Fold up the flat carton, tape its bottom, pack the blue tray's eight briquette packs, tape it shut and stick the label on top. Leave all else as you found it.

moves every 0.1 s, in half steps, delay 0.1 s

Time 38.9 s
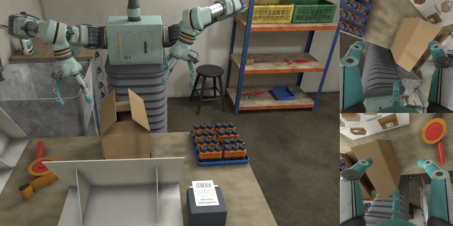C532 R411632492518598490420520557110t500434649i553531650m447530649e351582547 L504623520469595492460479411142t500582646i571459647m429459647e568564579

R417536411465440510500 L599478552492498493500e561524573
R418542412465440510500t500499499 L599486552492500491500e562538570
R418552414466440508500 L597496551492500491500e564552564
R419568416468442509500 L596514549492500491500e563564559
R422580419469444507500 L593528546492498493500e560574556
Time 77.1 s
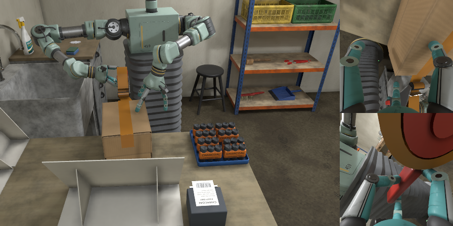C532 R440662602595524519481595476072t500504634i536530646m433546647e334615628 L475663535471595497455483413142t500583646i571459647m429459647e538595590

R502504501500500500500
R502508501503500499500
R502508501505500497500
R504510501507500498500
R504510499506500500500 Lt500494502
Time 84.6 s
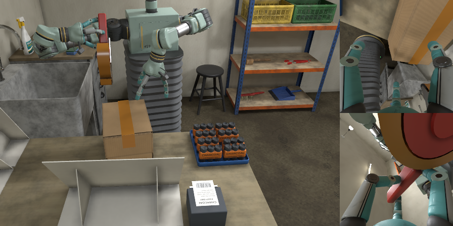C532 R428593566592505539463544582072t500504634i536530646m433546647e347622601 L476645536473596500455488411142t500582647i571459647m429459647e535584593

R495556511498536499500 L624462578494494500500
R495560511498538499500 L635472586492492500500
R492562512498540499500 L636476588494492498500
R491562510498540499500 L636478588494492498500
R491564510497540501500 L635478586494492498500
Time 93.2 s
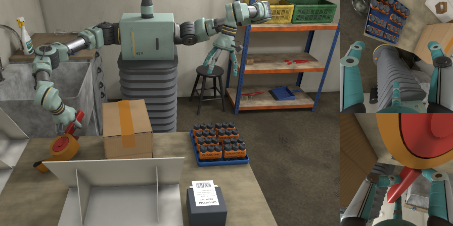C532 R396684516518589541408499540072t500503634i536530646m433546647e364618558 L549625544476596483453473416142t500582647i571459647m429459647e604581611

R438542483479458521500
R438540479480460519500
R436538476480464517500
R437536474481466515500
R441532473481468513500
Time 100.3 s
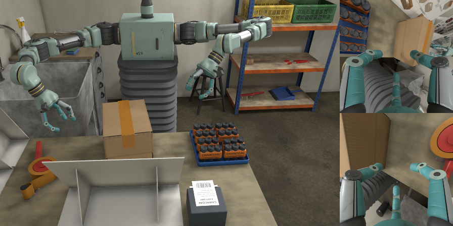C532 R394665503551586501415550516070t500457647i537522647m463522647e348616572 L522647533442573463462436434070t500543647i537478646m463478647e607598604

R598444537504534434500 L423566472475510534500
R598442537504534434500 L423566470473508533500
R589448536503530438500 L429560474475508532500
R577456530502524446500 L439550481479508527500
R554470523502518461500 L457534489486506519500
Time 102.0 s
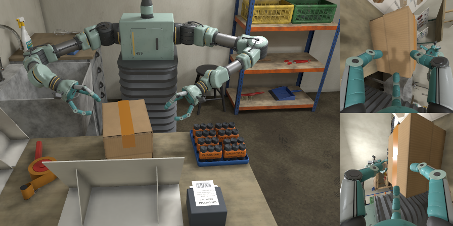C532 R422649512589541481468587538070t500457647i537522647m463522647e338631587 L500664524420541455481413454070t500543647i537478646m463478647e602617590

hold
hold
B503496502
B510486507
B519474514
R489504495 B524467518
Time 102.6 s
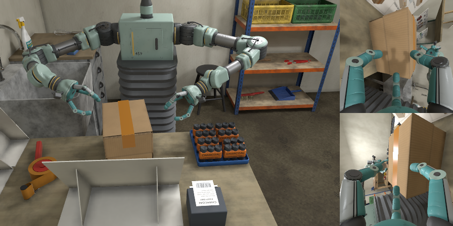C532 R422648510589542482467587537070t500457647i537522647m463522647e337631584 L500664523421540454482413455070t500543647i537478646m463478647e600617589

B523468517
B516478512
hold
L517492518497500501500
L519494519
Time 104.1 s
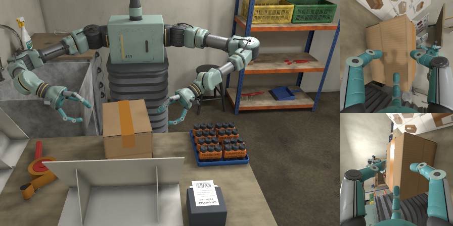C532 R415649499590541486466587536070t500457647i537522647m463522647e328631569 L493664515423541451483413454070t500543647i537478646m463478647e591617586

R499508502
R499530504
R501564504496500499500 L495506503498500499500
R505604504490500497500 L487524500490502499500
R515626505483498495500 L476548497484502499500
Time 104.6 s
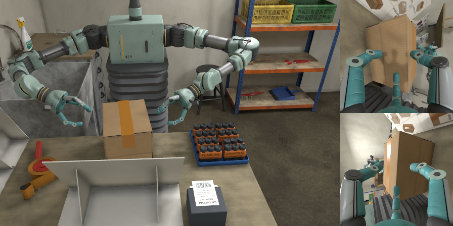C532 R415656499590541486466587535070t500457647i537522647m463522647e328632569 L493664515423541451483413454070t500543647i537478646m463478647e590617586

R531626508477498493500 L464570493475504499500
R543606509473498492500 L457578491473502498500e469638499
R551570512 L453560490477500499500e464616493
R552534514 L452530491487500500500e465580485
R540496512504502501500 L462496494504500501500
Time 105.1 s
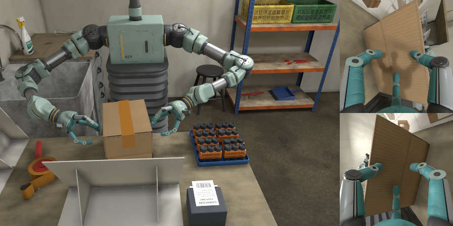C532 R422677500592534482470593522070t500457647i537522647m463522647e332647571 L485677512422534447481407468070t500543647i537478646m463478647e586639585

R528472511517504505500 L473472498518500502500
R517454512532506510500t500499500 L483454501533498502500
R517444514543506516500 L485444502544500501500t500503501m498502500
R516442515549508517500t500495501 L487442502550500501500t500505501
R514446515550508520500t500494502m497496501 L489446501554500500500
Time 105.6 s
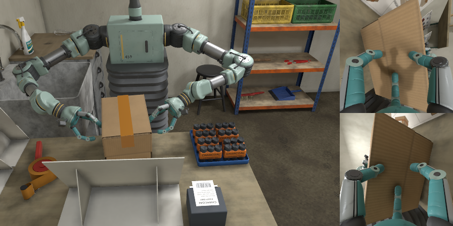C532 R425672501589542484466586538067t500462645i537522647m465526646e331642568 L482672512423542452483414452067t500539645i537478646m465475646e585635580

R514454515550508520500t500493502m497495501 L489454501555500498500t500507502m497504501
R514460515552506520500t500492502m496495501 L489458501556502496500t500507502m496505501
R516468515552506520500t500491502m495494501 L489466503554504496500t500508502
R517474514552504520500m495494501 L489470503554506496500t500508502m495506501
R517484514552504520500t500491502m494494501 L486478504555506498500t500509502m494506501
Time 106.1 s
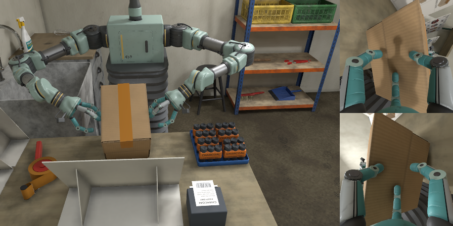C532 R424664503582556496461562567067t500459646i537522647m465523646e333631562 L483665512423557470483438423067t500540646i537478646m465477646e583619574

R517490514552502520500 L487484502556506496500
R517498514552502520500m493495501 L485494502556508496500m494505500
R519504514552500520500t500492501 L485500502554508496500t500508501m493504500
R519510514553498519500m492496501 L485508502554510496500t500508501
R519518512553498519500e564482442 L485514502554510496500
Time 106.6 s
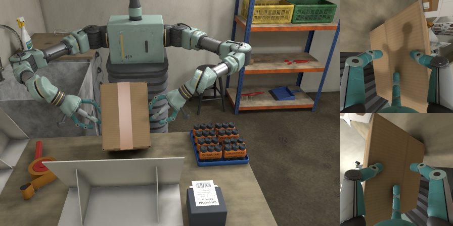C532 R424664504575565515458529586068t500457647i537522647m465521647e339625555 L484664512424565496481472406068t500542646i537478646m465479646e577616567

R519526512552498516500e565492447 L485524502553512498500t500508502m492503501
R519532512552496514500m491497501 L485532502553512498500
R519538512549496511500 L485538502550510501500m492502501
R519540512548498509500m491498500 L484540503547510502500t500508501
R519542512542498505500 L484542503543508503500m491501501
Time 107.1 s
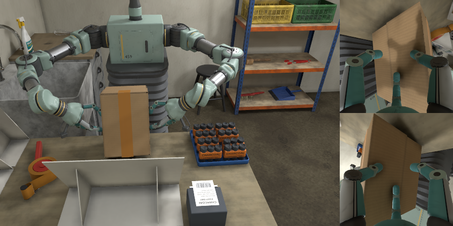C532 R424671506568563538457492590069t500457647i537522647m464520647e349624546 L484671511426563523476508403069t500543647i537478646m464480646e567619557

R517542512539498504500m491498500 L484542503539508504500
R511538512533498502500 L490538505530506503500m491500501
R503532511523498501500m491499501 L500530506522506505500
R489520509509498499500 L515518507508504502500t500508500
R477514507494498498500t500493500m492500502 L524512510493502502500m493499502
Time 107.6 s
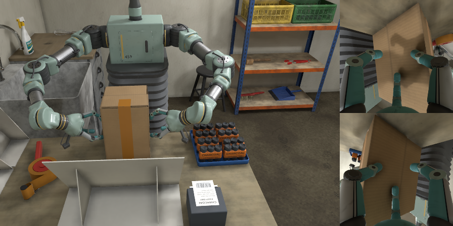C532 R423678506568553551458471586072t500455647i537522647m461519646e358629541 L485678512425554539473529408072t500546647i537478646m461481646e557626551

R475506505470500495500t500500499i498498500m500500501 L527504506468500501500t500500499i497501500m501500500
R479500502446502492500t500514497i486492497m518495497 L524500505445498502500t500483497i484509496m521507496e562486538
R487498502429504486500t500527494i473484490m534487490 L516498503428498503500t500471493i471517489m536516488
R491496501421504484500t500502500i504502500m502503500 L508498502419496504500t500466489i466520483m539520482
R496498501419504483500t500492502 L506498502417496506500t500509502i514492504m488492503
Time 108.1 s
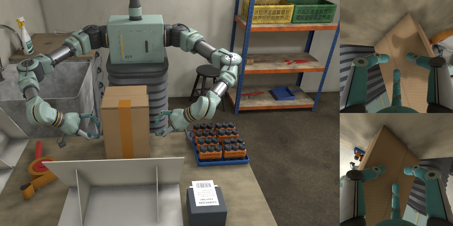C532 R420681506571562534457499590036t500469644i520511642m478512642e349630547 L489681512425562522472501404029t500528643i517490640m482490641e566625557

R496498499417504483500i517510505 L504500499417496506500
R501498498418502481500 L503498497416498507500
R501496496417500478500 L501498498416502507500
R503496497419496477500 L497496497415504509500t500501499
R505496497419496477500 L495496496415506509500t500500499
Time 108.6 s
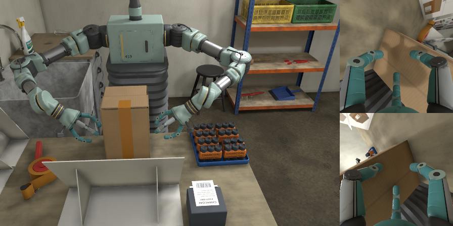C532 R420681504580560497462554575069t500457647i537521647m463521647e333634562 L489681510422560485474446420068t500542647i536479647m464479646e579628571

R505498497419494477500 L495496496415506509500t500501500
R508498496421494479500 L493498496417506510500
R514500496430496482500 L487498496429504507500
R526498498446496485500 L476498495446504506500
R533496502 L470496497467502504500
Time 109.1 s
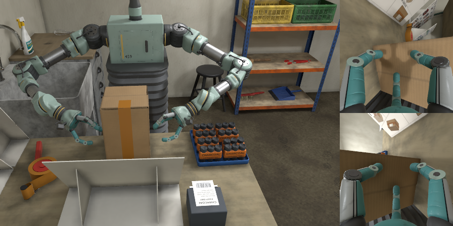C532 R422680503588540473470589534070t500457647i537521647m463521647e328644574 L488680508418539459476411462069t500543647i537479647m463479646e584640581

R537492503491500495500 L465492499491502503500
R527484506512502502500 L472484502512498502500e490462464
R520478508530502505500e502456465 L482476505532498499500
R517474512543504509500 L484474510545496497500
R517476512551504512500 L486476510552496495500t500505502
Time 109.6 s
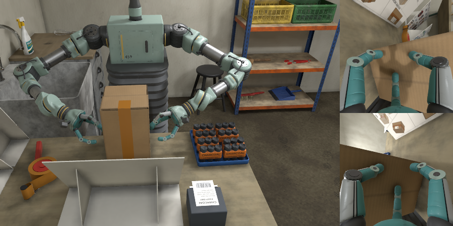C532 R425678503588538472472590534067t500461645i537521647m466525646e329645574 L484678507417538459478410462066t500539645i537479647m465476646e583640579

R517480512552504514500t500495502m497496501 L488482511554496494500t500506502m497503501
R517486512554504515500t500494502m496496501 L489488509555496492500t500507502m496504501
R517494512554502515500t500493502m496495501 L489494509555498492500t500508502
R517500512553502517500t500492502m495495501 L487498508555498492500t500508502m495505501
R515506511553500517500t500491502m495494501 L486504510557500493500t500509502
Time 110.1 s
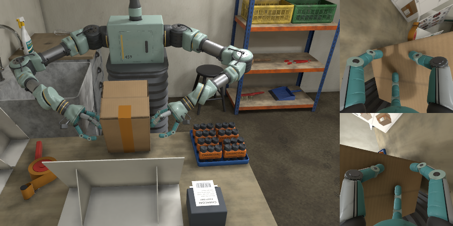C532 R426676504583553485467569564067t500461646i537521647m466525646e330635567 L485676509420553472478431431067t500539646i537479647m465477646e581627573

R517508512552500516500t500491502m494494501 L486506510553500491500t500509502
R517506512536498511500t500491502m493494501 L485504508538502493500t500510502m494505500
R518502510520498508500m493493501
Rt500491501m492494500 Lt500510501m494504500
Lm494503501
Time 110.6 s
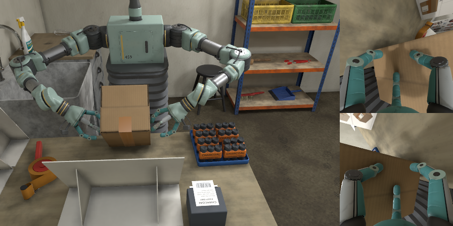C532 R425678505579562499464548580068t500458647i537521647m465522647e334631561 L485678510422562486477453415068t500542647i537479647m464479646e578623568

Rm492495500 Lm493502501
Rm491496501
Lm493501501
R519502508511496504500m490497501 L481502507511504497500
R520510510527496508500 L483510507528504496500m492500501
R520520510542496513500t500494501m489497501 L482520509544506495500
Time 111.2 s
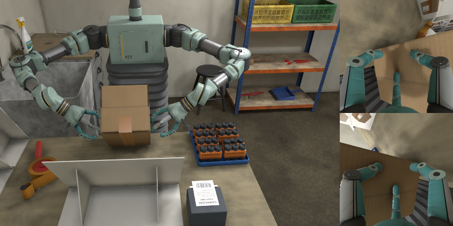C532 R425678505578562499464546581069t500456647i537521647m465520646e335631560 L485678510423562487477454414068t500543646i537479647m464480646e577623568

R520528508550494514500m489498501 L485528508552506493500
R520534508554494515500m489498501 L482532509554506494500m491499501
R520538510554494515500t500494501m488498501 L482536509554506494500
R520540510554494515500t500494501m488499501 L482540509554508494500
R519544512553494512500 L484544510554508496500t500509502m491498502
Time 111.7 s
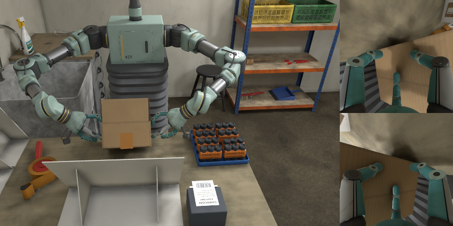C532 R425684506573565521460515591069t500457647i537521647m464520646e343631552 L486684511425565509475485404068t500543646i537479647m464480646e570625561

R520546510550494509500 L484546510551506499500
R520548510546494508500t500494501m488499502 L482546509546504502500
R518546510542496507500m488500502 L482546509541504502500m491497502
R518544510536496505500 L484544510535504502500t500509501
R510536509529498503500 L493536510529504503500t500509500
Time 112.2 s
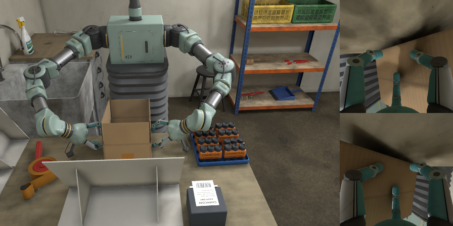C532 R425694508568559544458482589069t500458647i537521647m462520646e357636543 L486694512426559532473518405069t500543647i537479647m464480646e558632553

R496524507520498502500 L505522510520502502500m490498501
R484510505512500502500t500492501m490500501 L516510509512502502500
R475504505 L522504509t500505500m491498501
R478498504t500502500m496500500 L523498507t500498500
R484496503t500505499m506501499 Lt500493500m504501500
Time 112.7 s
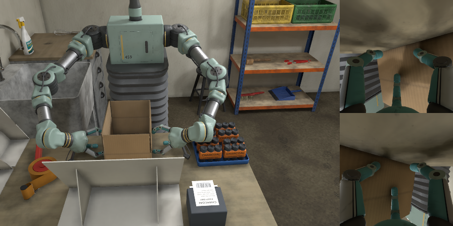C532 R423699508567552552458469585079t500451648i537521647m453520648e365640540 L488699513425552541472531409079t500551647i537479647m456477648e551637550

Rt500506499m509501499 Lt500493500m508502499
Rm509501499
L501496504
hold
hold
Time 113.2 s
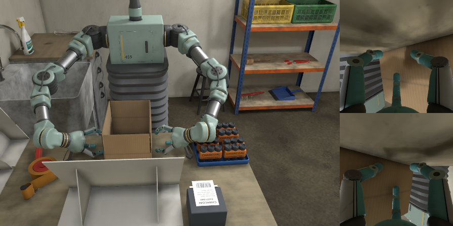C532 R421699508567553552458468585070t500457647i537521647m462522647e365640540 L490699514426553541472531409071t500544647i537479647m462479647e552637551

hold
hold
R500496506 L501496504
R500494506
hold
L501496504
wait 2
R499478504492498500500t500495500i505503500m496502500 L503478503494500500500t500494500i496503500m505502500
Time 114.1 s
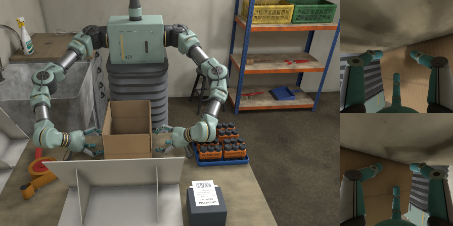C532 R421699508567553552458468585070t500457647i537521647m463522647e364639541 L490699514426553541472531409071t500544647i537479647m462479647e552637551

R495458503484498499500t500487500i512507500m489506500 L505456504484500499500
R491428503471500499500t500479500i518511500m482510500 L511424504471500497500t500494500i496502500m505502500e557436520
R490412505462500501500t500481500i517510500m482510500 L522402505462500494500t500495500i496502500m505503500
R489422507456498507500 L547388504461502490500t500491497i490505497m510506497
R489448509453494515500 L572386504463502484500t500498500i497501500m503502500
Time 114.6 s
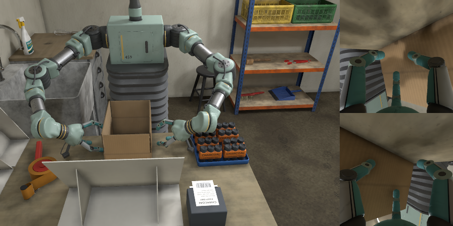C532 R420691508567559546458480588108t500437647i553531647m447531647e355633544 L492690513427558534472520406058t500537647i532481647m467481647e561628554

R489480509454492526500 L598388501467504479500t500501500
R491500510454492532500 L613392500470504474500
R491512510455492536500 L621392500473504473500t500501500
R490516512455492536500e485462508 L625394501473504473500i501500500
R490518512455492536500 L625394503473504473500
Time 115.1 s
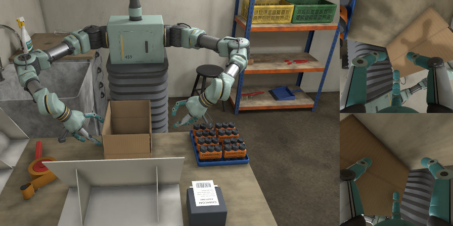C532 R417687509553581526455501589119t500433647i558534647m441534647e345623549 L511668513437575520471501404052t500535647i529483647m471483647e575609565

R492516512456492534500 L627396502472504470500
R499520510464494527500 L632408501470506470500
R504520508478496518500 L638420501468506467500
R509522505489498509500 L644432501468506467500
R513524504494498505500 L647440500466504467500e524460558
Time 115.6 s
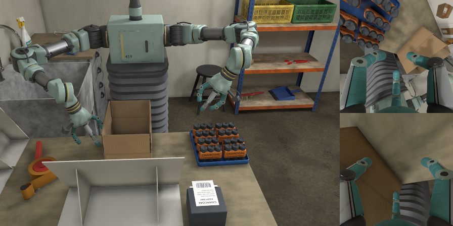C532 R416691510533594504449515585119t500433647i558534647m441534647e343618550 L538649512454589504467487406052t500535647i530483647m471483647e584595579

R515526505 L651444501467504465500
R515526505 L646446501466504467500
R513520504 L625454501472504470500
R510516503 L598464501478504476500
L558478501
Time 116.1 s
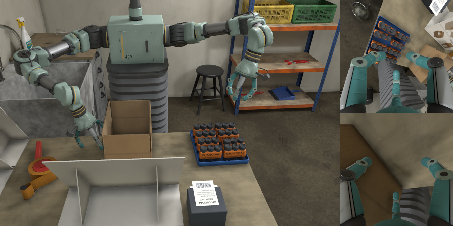C532 R419697510531595502447515584119t500433647i558534647m441534647e345621549 L569638511475595483460474412052t500535647i530483647m471483647e589589592

R502504501 L527486502494500492500
L508494502
hold
hold
hold
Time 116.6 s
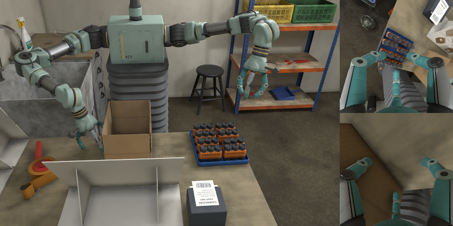C532 R420698510531595502448515584119t500433647i558534647m441534647e346622548 L577636511481596478458472414052t500535647i530483647m471483647e590588594

hold
hold
R496498501 L496498501
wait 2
R497498501
L497496503
hold
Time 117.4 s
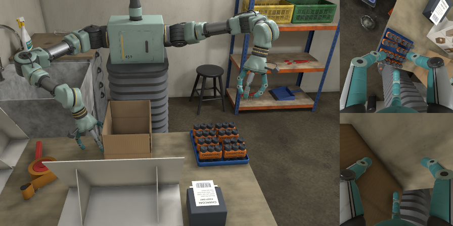C532 R419698510531595502448515584119t500433647i558534647m441534647e346622548 L576636511481596478458472414052t500535647i530483647m471483647e590588594

hold
L486508510502486501500
L473522519506470500500
L453542529510446501500
L438556539515428500500
L428566545516416501500
L424570548518410502500
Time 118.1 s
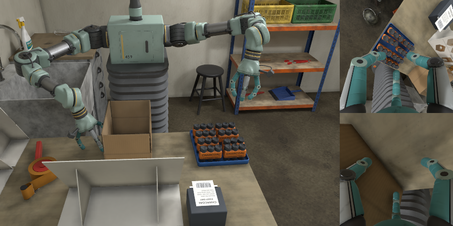C532 R419698510531595502448515584119t500433647i558534647m441534647e346622548 L571642514486597479480476405052t500535647i530483647m471483647e592590596

L424572548518408502500
L424572548518406502500e491512470
L423574547518406502500e487508462
L424574548518406503500
L424578548518408503500
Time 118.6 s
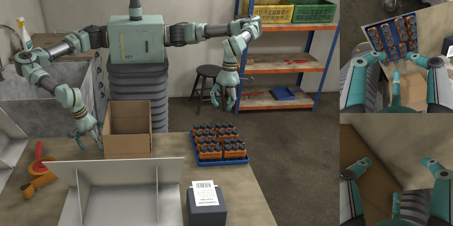C532 R419698510531595502448515584119t500433647i558534647m441534647e346622548 L556657524497599486542489410052t500535647i530483647m471483647e592594594

R499498502 L429582547518412503500
R503498503 L439596540516422503500
R508498502 L450608533514436502500
R514498502 L466606523508458500500
R518498502 L481592515504476501500
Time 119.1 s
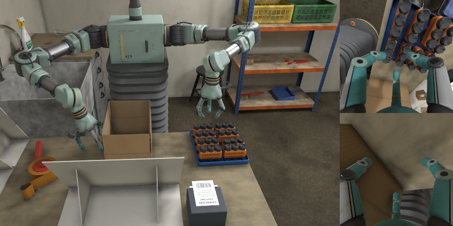C532 R419698510531595502448515584119t500433647i558534647m441534647e346622548 L543676532500600498585499448052t500535647i530483647m471483647e589600585

R516498503 L491570508502488501500e490532478
R510496503 L496552505
L499536504
R501496503 L499522502
L499512502
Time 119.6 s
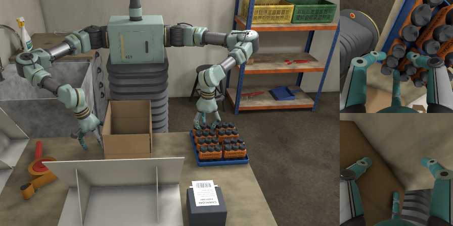C532 R422698510531595502448516584119t500433647i558534647m441534647e347622547 L540691534500600500591500458052t500535647i530483647m471483647e587607580

hold
Rt500499500
hold
Lm499500499
hold
hold
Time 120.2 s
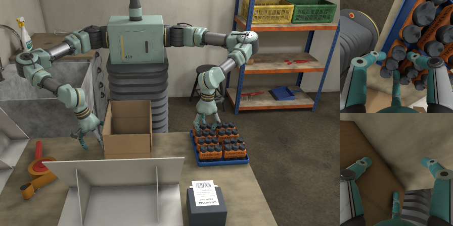C532 R422698510531595502448516584120t500432647i558534647m441534647e348622547 L540693534500600500591500458052t500535647i530483647m471483647e587608580

Lm499500500
hold
L502498501
hold
Rt500500499
L499498502
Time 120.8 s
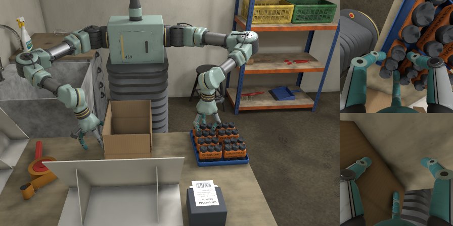C532 R422698510531595502448516584120t500432647i558534647m441534647e348622547 L540693534500600500591500458053t500535647i530483647m470483646e587608580

Lm500500501
hold
Rt500500501 Lt500492500i493504500m507504500
Lt500488500i490506500m511506500
Lt500488500i490506500m510506500
Lt500500499i497502498m503501498
Lt500497497i489506494m507503495
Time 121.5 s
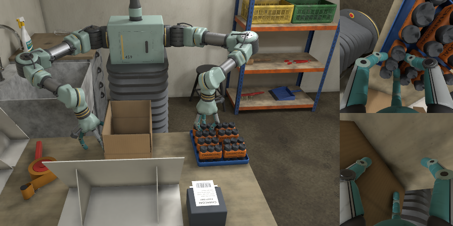C532 R422698510531595502448516584120t500432647i558534647m441534647e348622547 L540693534500600500591500458038t500525647i526485648m477488648e587608580

Lt500492495i483510491m512505493
Lm512504495
Lt500489496i482511492m514503496
Li482512492m512500497
Lt500492497i483511493m512499497
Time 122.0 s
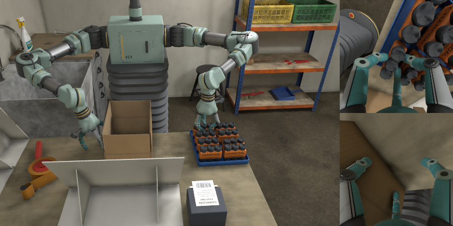C532 R422698510531595502448516584120t500432647i558534647m441534647e348622547 L540693534500600500591500458033t500523644i525485646m480492644e587608580

Li483512493
Lm512498497
L497498503t500493498i482512492
hold
L497496503m511497497
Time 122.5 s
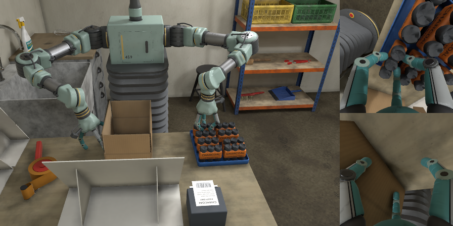C532 R422698510531595502448516584120t500432647i558534647m441534647e348622547 L540693534500600500591500458032t500523645i526486647m482491645e587608580

L499490504
L499478502t500492497i481510492m511505495
L499462502
L499436502
L499408504m510500496
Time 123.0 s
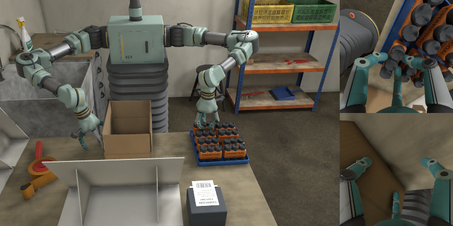C532 R422698510531595502448515584120t500432647i558534647m441534647e348622547 L540690534500600500591500458030t500521645i526485647m483495644e587607581

L491384501498504499500
L475370501498512499500t500494497i482513492m509498497
L446372498497524501500e472430481
L411386495497540501500i483513492m510497497e458430460
L383400493497554503500e443432442
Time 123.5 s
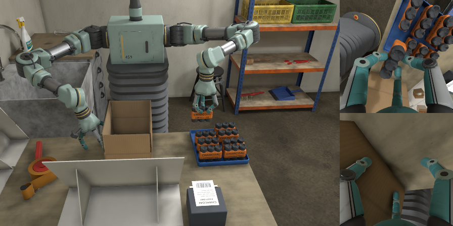C532 R422698510531595502448515584120t500432647i558534647m441534647e348622547 L535667533499600499587500451030t500521644i526485647m483495643e587597583

L369408491497562503500e429438432
L363412491496564505500e421440431
L363412491496564505500i482513492m509496497
L360418492494564506500
L358428492494566506500
